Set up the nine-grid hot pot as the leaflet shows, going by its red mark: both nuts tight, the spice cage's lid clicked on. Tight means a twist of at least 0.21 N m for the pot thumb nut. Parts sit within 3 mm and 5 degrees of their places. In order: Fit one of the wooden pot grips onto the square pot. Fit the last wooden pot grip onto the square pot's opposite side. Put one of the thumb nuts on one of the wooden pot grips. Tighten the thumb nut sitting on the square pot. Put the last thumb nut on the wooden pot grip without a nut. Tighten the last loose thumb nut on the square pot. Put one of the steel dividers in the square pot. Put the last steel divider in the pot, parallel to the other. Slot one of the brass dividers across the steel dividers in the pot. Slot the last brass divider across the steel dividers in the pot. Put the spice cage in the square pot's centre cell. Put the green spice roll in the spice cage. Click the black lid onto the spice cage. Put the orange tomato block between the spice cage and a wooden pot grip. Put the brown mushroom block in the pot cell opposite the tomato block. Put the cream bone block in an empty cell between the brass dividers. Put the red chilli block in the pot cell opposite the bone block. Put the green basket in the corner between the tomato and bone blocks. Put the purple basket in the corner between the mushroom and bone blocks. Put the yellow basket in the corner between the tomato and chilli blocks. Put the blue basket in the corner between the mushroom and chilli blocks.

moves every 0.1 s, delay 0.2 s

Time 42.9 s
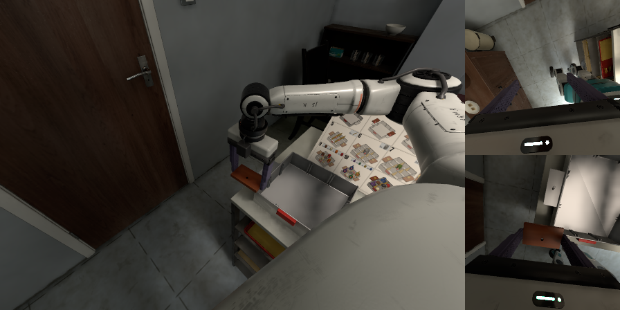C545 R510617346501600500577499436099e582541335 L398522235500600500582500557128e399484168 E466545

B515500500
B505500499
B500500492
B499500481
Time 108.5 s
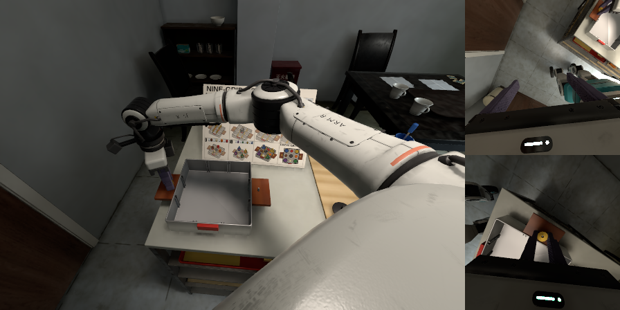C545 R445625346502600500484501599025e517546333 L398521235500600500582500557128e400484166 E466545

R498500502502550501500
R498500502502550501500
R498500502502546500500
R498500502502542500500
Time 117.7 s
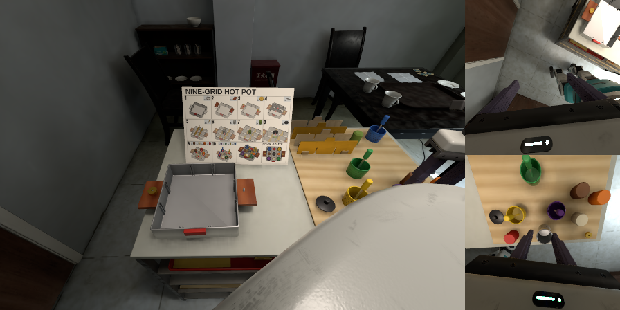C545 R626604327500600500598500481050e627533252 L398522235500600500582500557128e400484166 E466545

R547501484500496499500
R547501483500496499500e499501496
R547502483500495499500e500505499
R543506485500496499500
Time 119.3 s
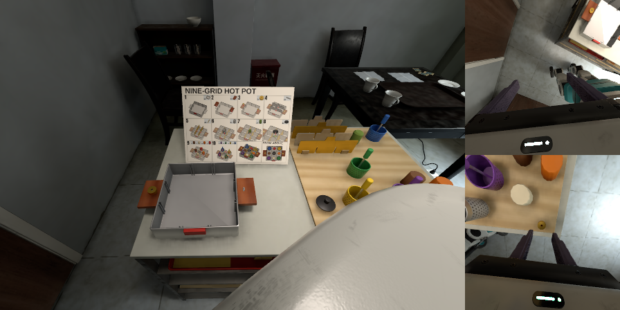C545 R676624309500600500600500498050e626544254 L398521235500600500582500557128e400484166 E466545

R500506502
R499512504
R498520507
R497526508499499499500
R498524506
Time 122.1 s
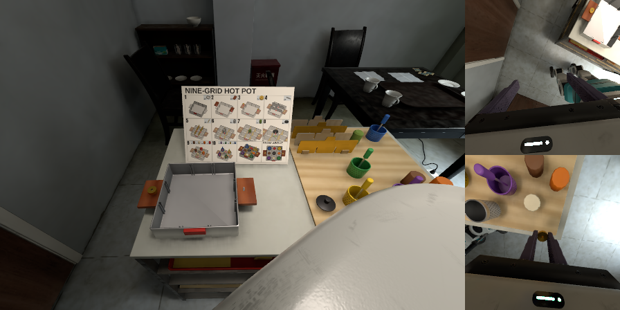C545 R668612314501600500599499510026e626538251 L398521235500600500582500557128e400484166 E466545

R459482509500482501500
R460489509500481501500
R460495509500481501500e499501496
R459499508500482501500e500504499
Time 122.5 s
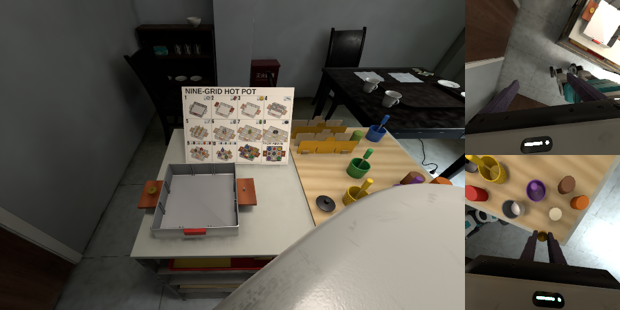C545 R652604317501600500594499534026e626534247 L398522235500600500582500557128e400484166 E466545

R459500508500482501500
R460500509500481501500
R460501509500481501500
R460500509500482501500e502503509
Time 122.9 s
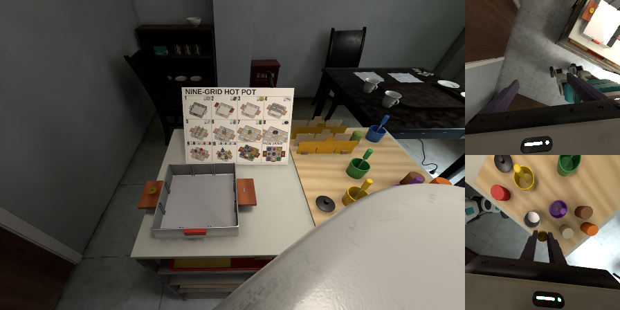C545 R632603321501600500578499563026e625534246 L398522235500600500582500557128e400484166 E466545

R460500508500482501500
R460500508500482501500
R459500508500482501500
R459500509500481501500e502501520
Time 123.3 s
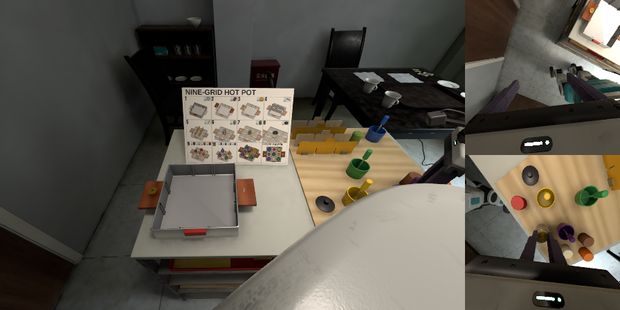C545 R614604325501600500557499582026e626535251 L398522235500600500582500557128e400484166 E466545

R460500509499481500500e503504523
R461499508500482500500
R460499509500482501500
R460500509500482501500
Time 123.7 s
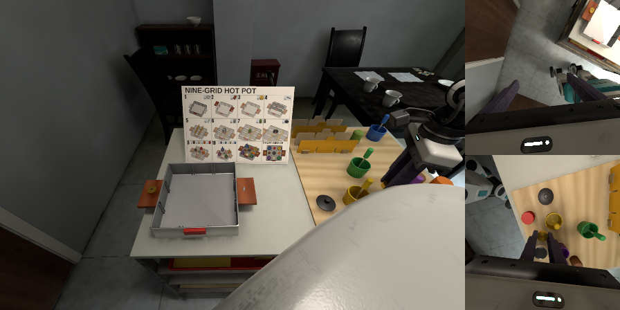C545 R598602328501600500534500594026e627534258 L398521235500600500582500557128e400484166 E466545

R460500510500482501500
R461500511500482501500
R461501512500481500500e494504539
R460504511500481500500
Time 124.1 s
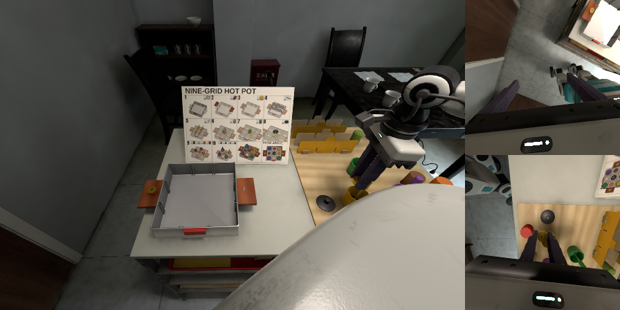C545 R578603333500600500503500600026e626533276 L398521235500600500582500557128e400484166 E466545

R460506510500482501500
R460507507500482501500
R460508506500482500500
R459509505501482500500
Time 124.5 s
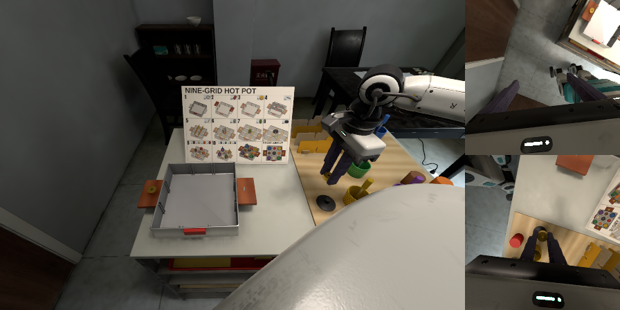C545 R562604337500600499478501598026e623534290 L398521235500600500582500557128e400484166 E466545

R459509506501482501500
R460509506500481501500
R460509508500481501500
R460509509500482501500
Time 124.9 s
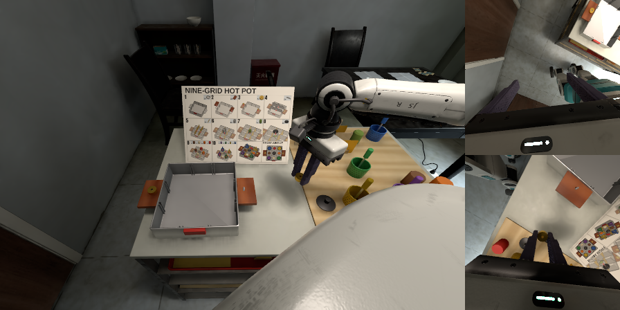C545 R544609339500600500451500587026e614536307 L398521235500600500582500557128e400484166 E466545

R460509508500482500500
R460509508501482500500e466504529
R461510508501482501500e465503525
R463510508500483501500
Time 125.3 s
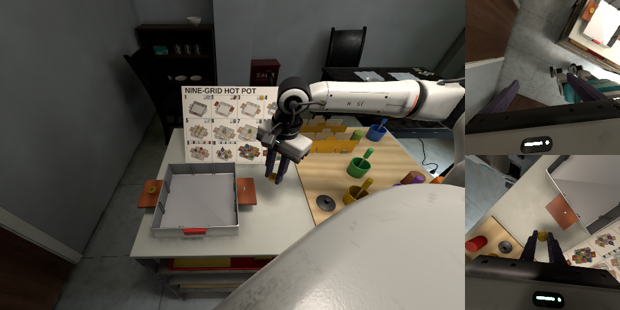C545 R524614343501600500426501567026e596539326 L398521235500600500582500557128e400484166 E466545

R467511507500485501500
R475509505500488501500
R484506503501493500500
R493502502501497500500
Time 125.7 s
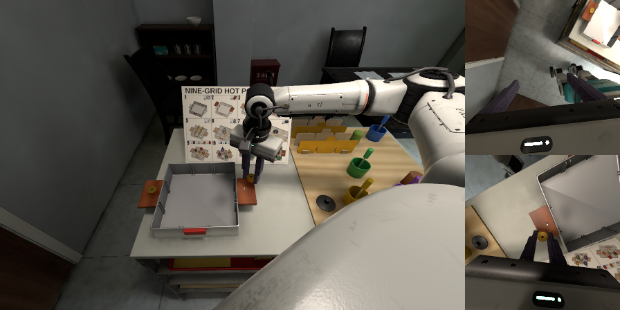C545 R509618346500600499412500548026e583541333 L398521235500600500582500557128e400484166 E466545

hold
R500500500
hold
hold
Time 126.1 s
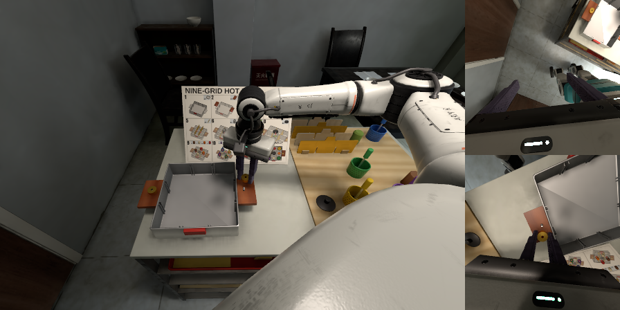C545 R507619347500600500411500546026e581542334 L398521235500600500582500557128e400484166 E466545

hold
R499501497
R498501493
R498503490500501500500
R498504489
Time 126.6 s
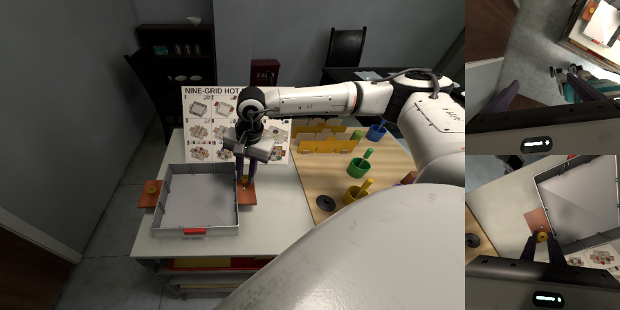C545 R507619345500600500411500546026e581542334 L398521235500600500582500557128e400484166 E466545

R498505492
R499504496499500500500
R500502498
hold
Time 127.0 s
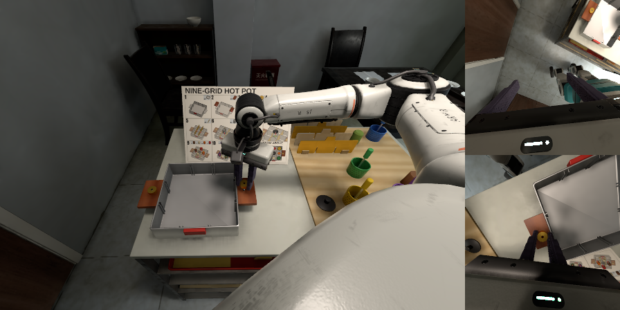C545 R506621342500600500412500547026e580543334 L398521235500600500582500557128e400484166 E466545

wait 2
R499502500501500500500
R499504500
R500505500
R500505500
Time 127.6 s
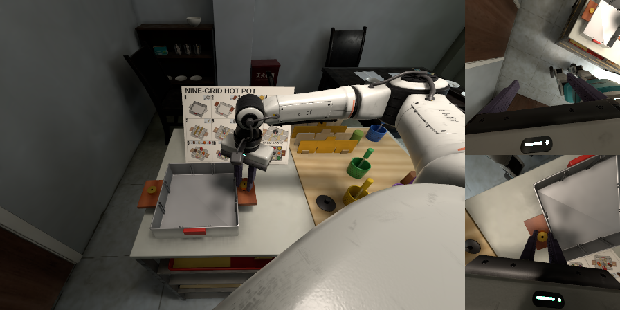C545 R506622342500600500411500547026e580543334 L398521235500600500582500557128e400484166 E466545

R500506500
R500505500
hold
R500500500
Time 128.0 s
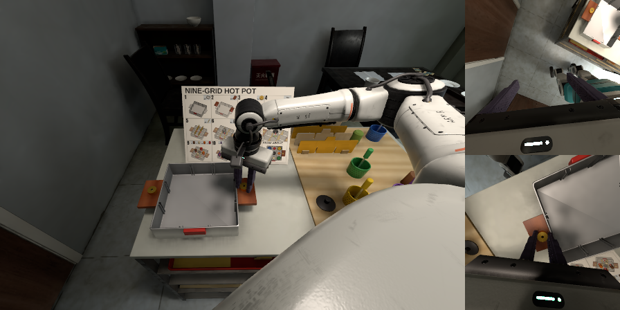C545 R506624342500600500411500547026e580544334 L398521235500600500582500557128e400484166 E466545

hold
hold
hold
hold
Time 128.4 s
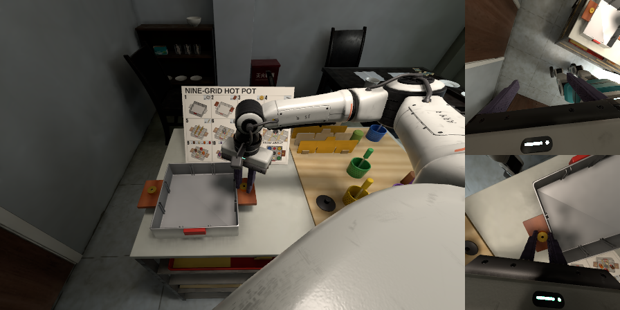C545 R506624342500600500411500547026e580544334 L398521235500600500582500557128e400484166 E466545

hold
R499500500500523500500
R499500500500545500500
R500500500500552500500
R500500501500552501500
R500500501500552501500
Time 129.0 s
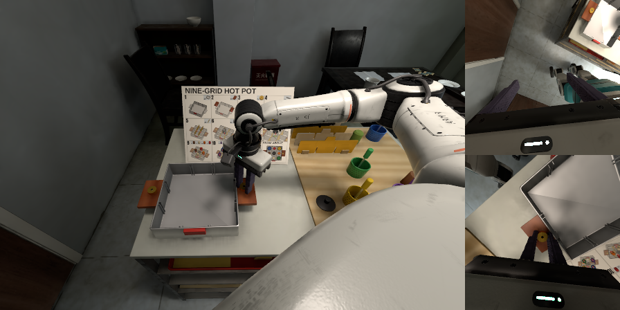C545 R506624342500600500440500580025e580545334 L398521235500600500582500557128e400484166 E466545

R500500501500552500500e501499500
R500500501500552500500
R500500501500552501500
R500500501500553501500
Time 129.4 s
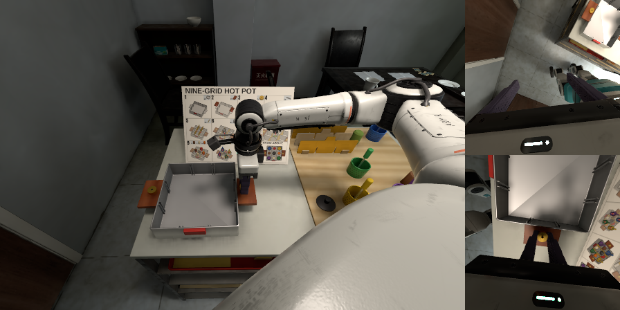C545 R506624342500600500516500599025e580546334 L398521235500600500582500557128e400484166 E466545

R500500501500553500500
R500500501500552500500
R500500501500552501500e501501499
R500500501500552500500
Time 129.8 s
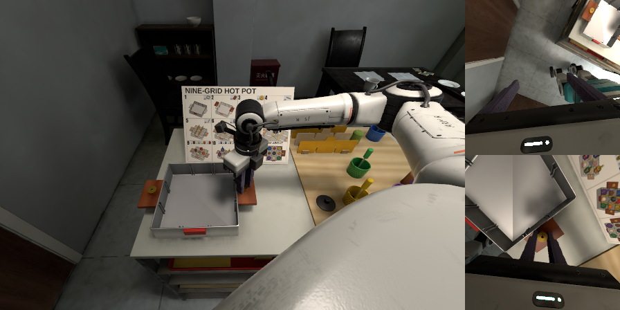C545 R506624342500600500583500556025e580547334 L398521235500600500582500557128e400484166 E466545

R500500501500552500500
R500500501501552501500
R500500501501552500500e501500500
R500500501500552500500
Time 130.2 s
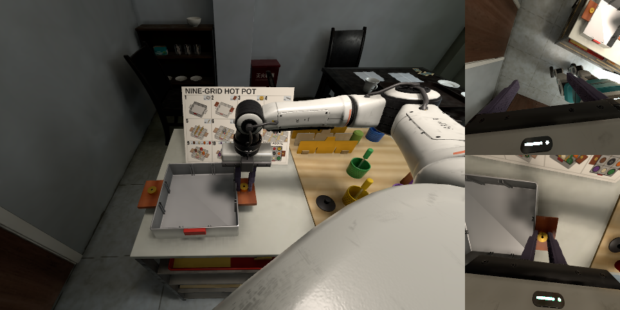C545 R506625342500600500598500479025e581549334 L398521235500600500582500557128e400484166 E466545

R500500501500553501500
R500500501501553501500
R500500500501548500514
R500500501500530500511
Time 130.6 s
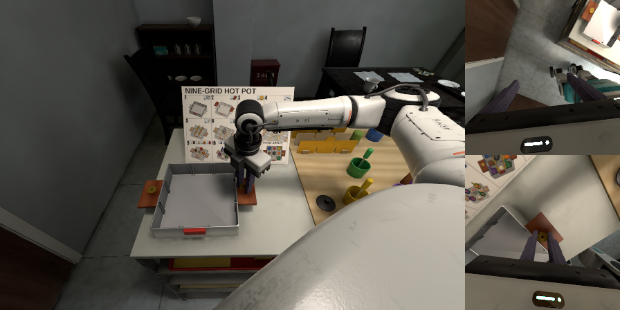C545 R506624342500600500552500415025e581549333 L398521235500600500582500557128e400484166 E466545

hold
hold
R500500499501496500500
R500500499501477500500e500495501
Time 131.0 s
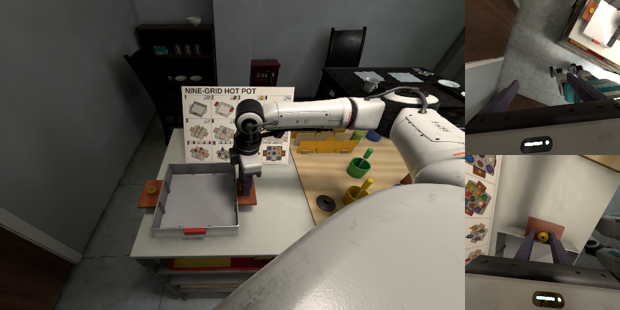C545 R506624342500600500518500402039e581550333 L398521235500600500582500557128e400484166 E466545

R500500500500456500500
R500500500500447500500
R500500500500446500500
R500500500500446499500
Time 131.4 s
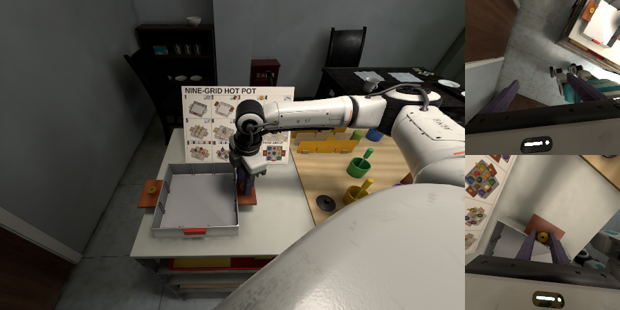C545 R506624342500600501560501420036e581548333 L398521235500600500582500557128e400484166 E466545

R500500500500446499500
R500500499500446500500e499495501
R500500500500446500500
R500500500500446500500
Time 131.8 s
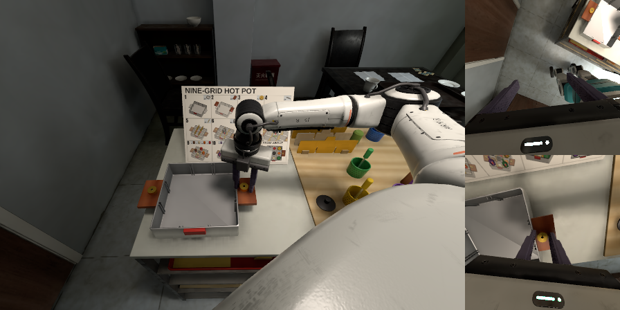C545 R506624342500600500598500480036e580548334 L398521235500600500582500557128e400484166 E466545

R500500500500447500500
R499500500500447500500
R500500500500446500500
R500500500500446500500e499495501
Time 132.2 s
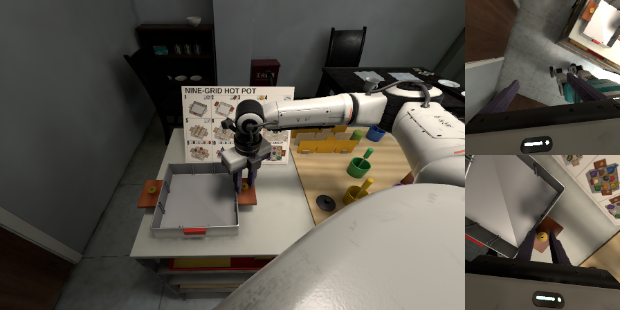C545 R506624342500600500574500567036e580547334 L398521235500600500582500557128e400484166 E466545

R500500500500446500500
R500500500500446500500
R500500500500446500500
R500500500500446500500
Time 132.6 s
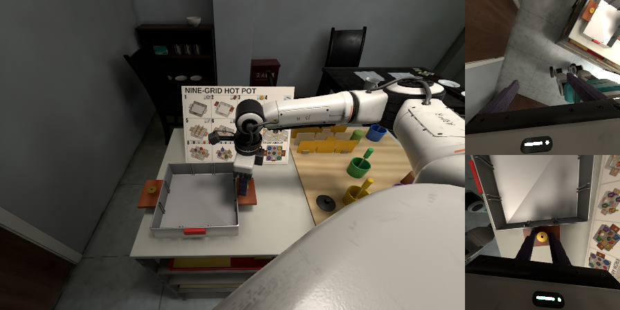C545 R506624342500600500500500600036e580545334 L398521235500600500582500557128e400484166 E466545

R500500500500446499500
R500500500500446499500e499496501
R500500500500447500500
R500500500500447500500
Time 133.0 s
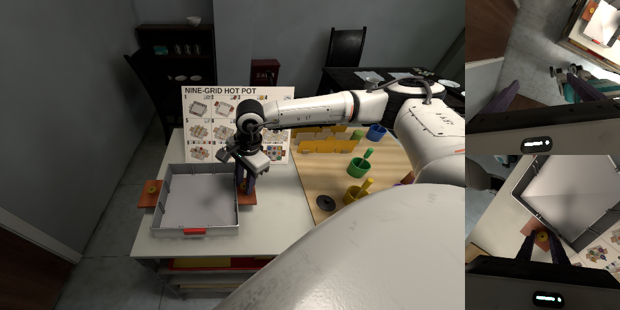C545 R506624342500600500426500567036e580545334 L398521235500600500582500557128e400484166 E466545

R500500500500446499500
R500500500500446499500
R500500500500446500500e499495501
R500500500500446500500
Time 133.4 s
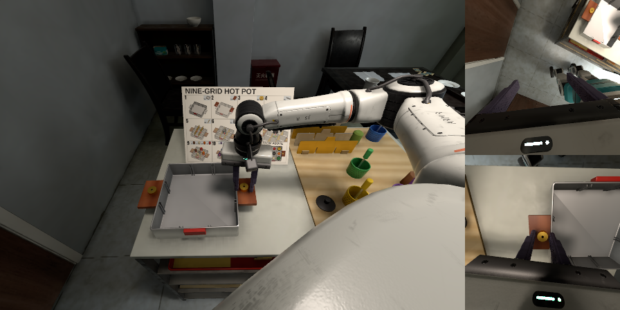C545 R506625342500600500400500490036e580544334 L398521235500600500582500557128e400484166 E466545

R500499500500446500500
R500500500500446499500
R500500500500450499500
R500500500500470500500
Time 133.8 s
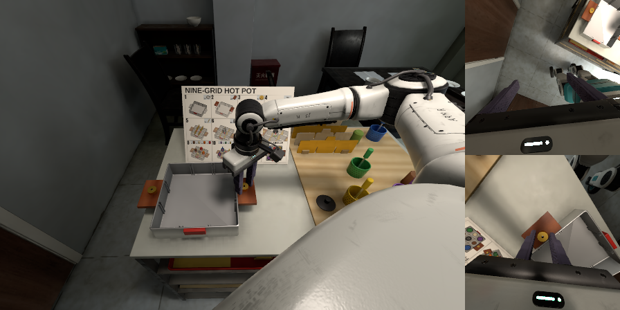C545 R506624342500600500441500420036e580543335 L398521235500600500582500557128e400484166 E466545

R500500500500490500500
hold
R500500500500500500481
hold
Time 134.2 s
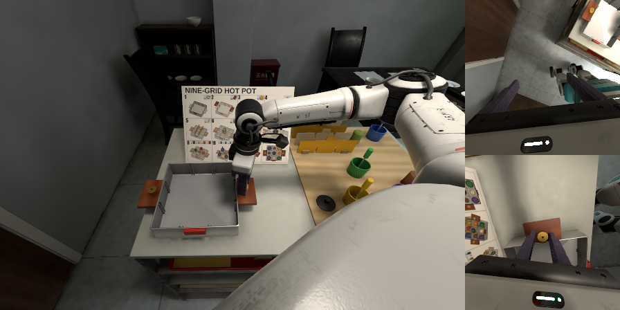C545 R506624342500600500475500403036e579543335 L398521235500600500582500557128e400484166 E466545

hold
hold
hold
hold
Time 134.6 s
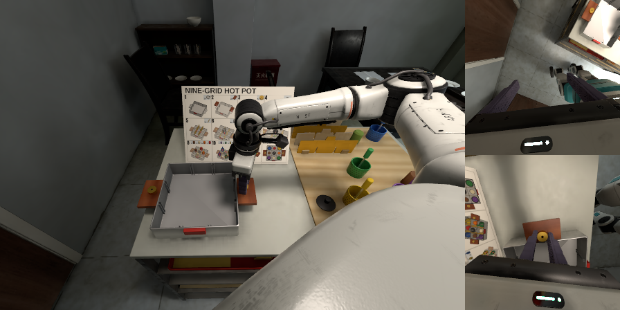C545 R506624342500600500475500403027e580543335 L398521235500600500582500557128e400484166 E466545

R500500501500523500500
R500500501500547500500e500500500
R500500501501554500500
R500500501501554500500
R500500501500554500500
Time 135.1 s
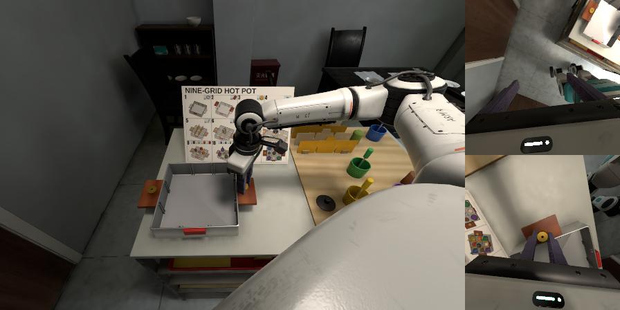C545 R506624342500600500434500425027e580543335 L398521235500600500582500557128e400484166 E466545

R500500501500553500500e500500500
R500500500501554500500
R500500500501554500500
R500500500500554500500
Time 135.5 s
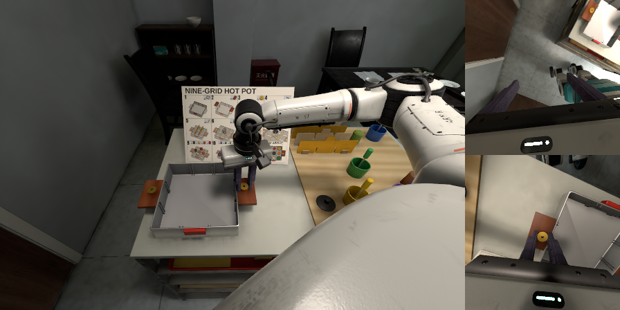C545 R506625342501600500400501497027e580544335 L398521235500600500582500557128e400484166 E466545

R500500500500554500500
R500500500501554500500e500501500
R500500500500554500500
R500500500500553500500
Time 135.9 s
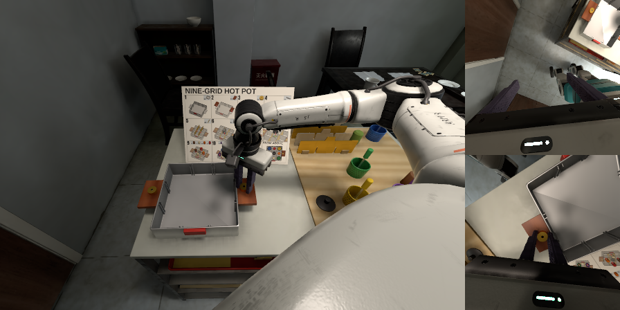C545 R506624342501600500431500573027e580545334 L398521235500600500582500557128e400484166 E466545

R500500500501553500500
R500500500500554500500e500500500
R500500500500554500500
R500500501501554500500
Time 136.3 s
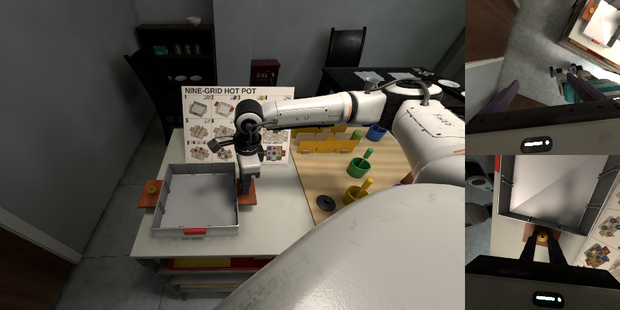C545 R506624342501600500507500600027e580546334 L398521235500600500582500557128e400484166 E466545

R500500501501554500500
R499500501501554500500
R499500501501554500500e500500500
R500500501501554500500
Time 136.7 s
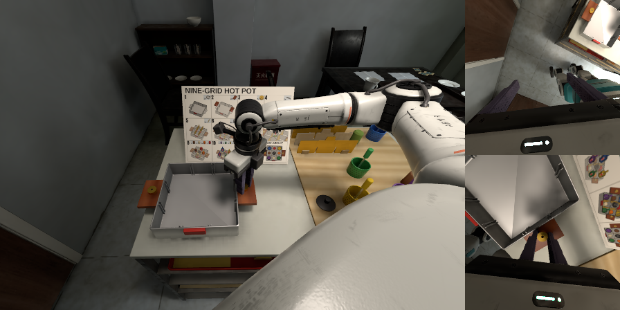C545 R506624342500600500579500562027e580547334 L398521235500600500582500557128e400484166 E466545

R500500501501554500500
R500500501501554500500
R500500501501554500500
R500500501501554500500e500501500
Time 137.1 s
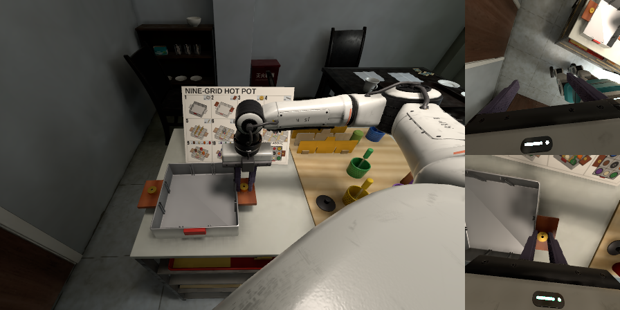C545 R506625342500600500599500483027e581548334 L398521235500600500582500557128e400484166 E466545

R500500501500554500500
R500500501500554500500
R500500501500550500515
R500500501500530500509
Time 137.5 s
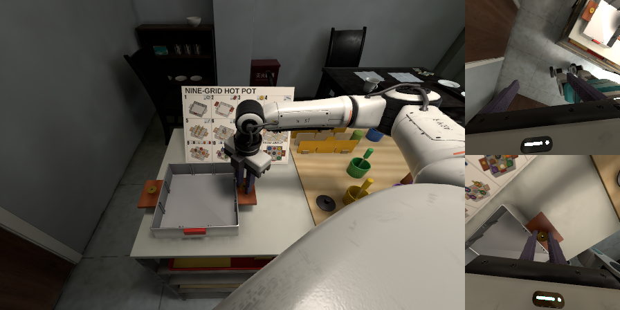C545 R506624342500600500554500416027e581549333 L398521235500600500582500557128e400484166 E466545

R500500501501510500500
hold
hold
hold
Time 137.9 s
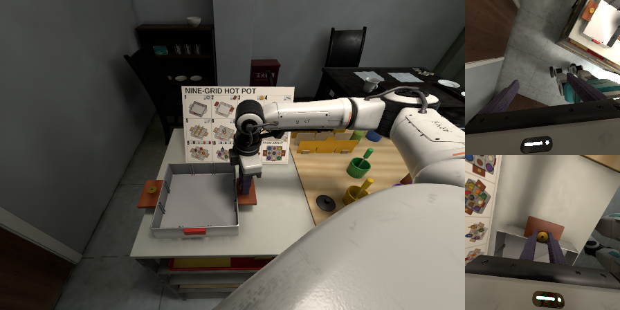C545 R506624342500600501518501402036e581550333 L398521235500600500582500557128e400484166 E466545

R500500499500496500500
R500500499500477500500e499496501
R500500500500456499500
R500500500500447499500
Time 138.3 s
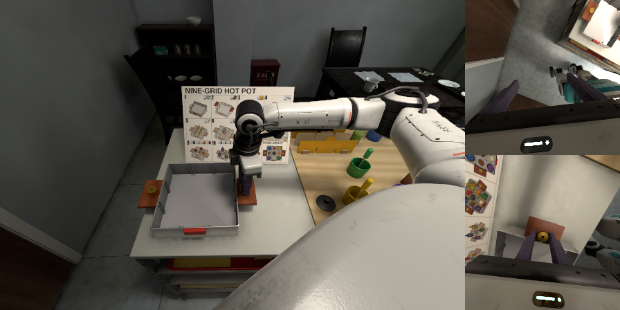C545 R506624342500600501526501403036e581549333 L398521235500600500582500557128e400484166 E466545

R500500499499446500500
R500500500499446500500
R500500500500446500500e499495501
R500500500500446500500
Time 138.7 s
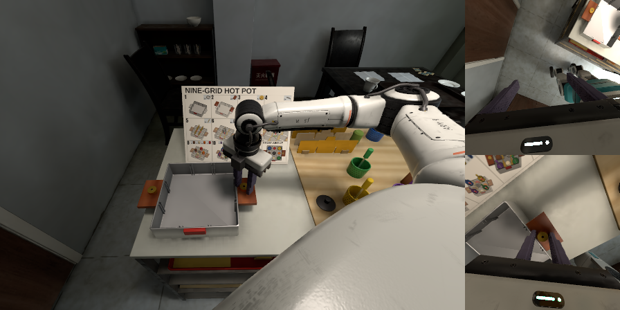C545 R506624342500600500587500451036e580548334 L398521235500600500582500557128e400484166 E466545

R500500500500447500500
R500501500500447500500
R500500500500446500500
R500500500500446500500
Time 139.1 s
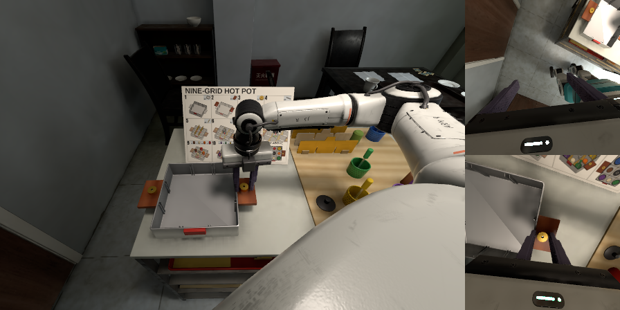C545 R506625342500600500595500532036e580547334 L398521235500600500582500557128e400484166 E466545

R500500500500446500500e500495501
R500500500500446500500
R500500500500446500500
R500500500500446500500
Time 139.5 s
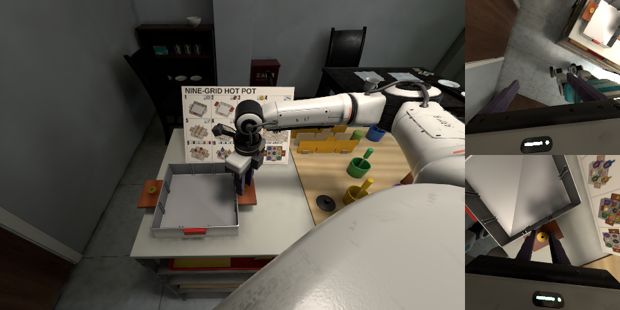C545 R506624342500600500540500592036e580546334 L398521235500600500582500557128e400484166 E466545

R500500500500446500500
R500500500500446500500
R500500500500447499500e499496501
R500500500500447499500
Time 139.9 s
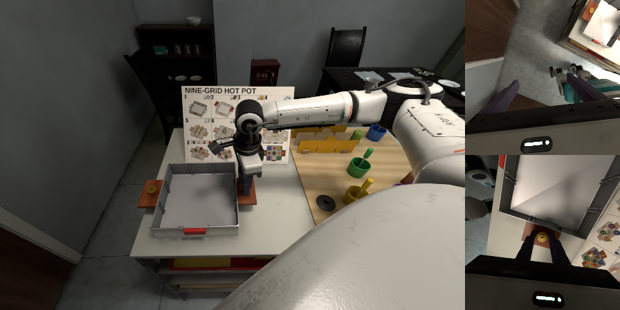C545 R506624342500600500459500591036e580545334 L398521235500600500582500557128e400484166 E466545

R500500500500446500500
R500500500500446500500
R500500500500446499500
R500500500500446499500e499496501
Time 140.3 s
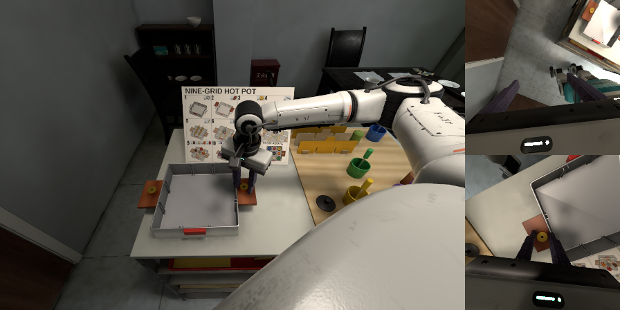C545 R506625342500600501405500531036e580545334 L398521235500600500582500557128e400484166 E466545

R500500500500446500500
R500500500500446500500
R500500500500446499500
R500500500500446499500
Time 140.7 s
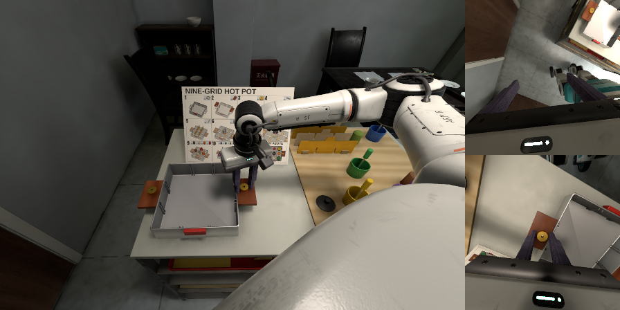C545 R506625342500600501413500450036e580544334 L398522235500600500582500557128e400484166 E466545

R500500500500450500500e498495501
R500500500500470500500
R500499500500490500500
R500500500
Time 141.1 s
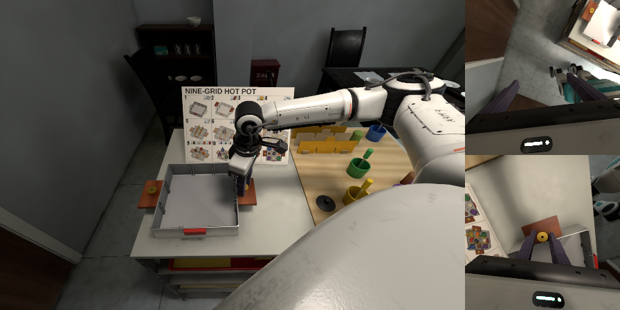C545 R506625342500600501471501404036e580542335 L398521235500600500582500557128e400484166 E466545

R500500501500500500481
hold
hold
hold
